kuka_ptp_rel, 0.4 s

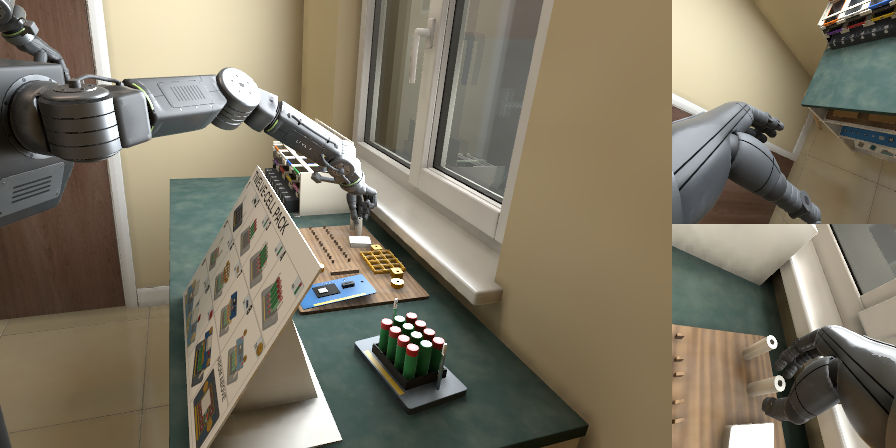R joints 96 10 134 55 -88 -29 -73, 639 -512 57, -3 -17 -99, 98 -19 0, 30, tips 13 18 104, 20 60 105, 5 61 105, -8 34 56, -18 33 50. L joints -11 129 31 126 99 -57 59, 446 228 348, 0 0 -100, -100 0 0, 81, tips 13 10 103, 18 -89 104, 3 -90 105, -11 -90 102, -24 -88 86. Torso joints 702. Base. Camera -478 -746 500, 90 24 -38, 28 -96 6

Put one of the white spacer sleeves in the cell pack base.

R: GRIP(19.4)
R: SET_thumb({thumb_x -0.2, thumb_y 5.5, thumb_z 0.0})
R: SET_index({index_x 0.0, index_y -5.1, index_z 0.0})
R: SET_middle({middle_x 0.0, middle_y -5.1, middle_z 0.0})
